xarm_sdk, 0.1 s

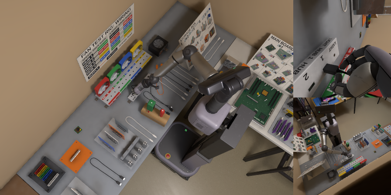R 537 28 847, 57 -1 -82, 1 100 0, 4, tips 14 27 90, 15 51 91, 6 36 60, -8 34 54. Base. Camera 123 560 2443, 18 -32 -93, -80 -60 5
arm.set_servo_cartesian([537.3, 27.7, 846.8, 179.8, 34.7, 179.1])
arm.set_gripper_position(43)
arm.move_thumb(14.5, 27.0, 89.7)
arm.move_index(15.3, 51.2, 90.8)
arm.move_middle(5.5, 36.2, 59.6)
arm.move_ring(-8.3, 34.3, 54.4)
base.move(0.0, 0.0, 0.0)

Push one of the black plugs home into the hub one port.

arm.set_servo_cartesian([537.9, 27.4, 849.4, 180.1, 34.9, 179.2])
arm.set_gripper_position(98)
arm.move_thumb(14.9, 25.1, 90.4)
arm.move_index(14.1, 56.6, 92.4)
arm.move_middle(5.5, 37.2, 63.7)
arm.move_ring(-8.3, 34.5, 54.8)
base.move(0.1, 0.0, 0.0)
